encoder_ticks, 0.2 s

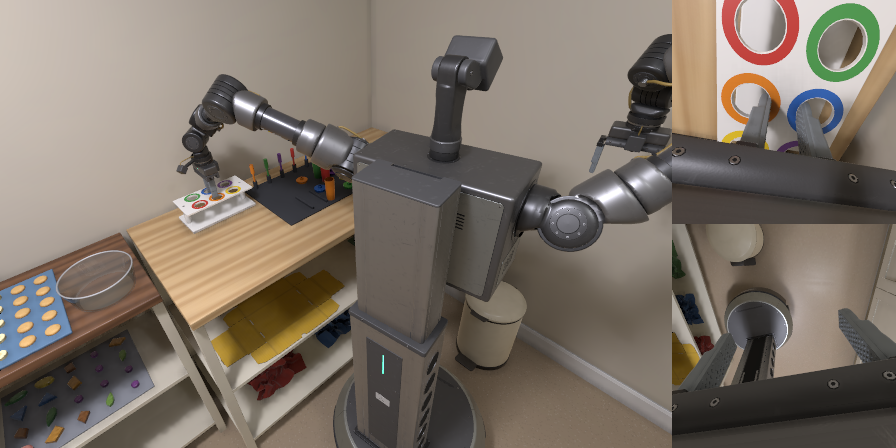R joints -31 140 54 119 -75 40 160, 427 -310 272, 0 0 -100, 0 -100 0, 110. L joints 40 128 -101 74 -43 40 41, -61 821 92, 0 0 -100, 17 99 0, 27. Torso joints 686. Base. Camera -635 -289 754, 60 54 -59, 63 -77 -7
1691,3644,2664,3398,1190,2503,3868,110,2504,3503,903,2886,1553,2508,2515,27,686,0,0,2048

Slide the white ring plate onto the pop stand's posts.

1691,3643,2664,3398,1190,2503,3868,110,2510,3493,895,2881,1553,2504,2520,17,686,0,0,2048
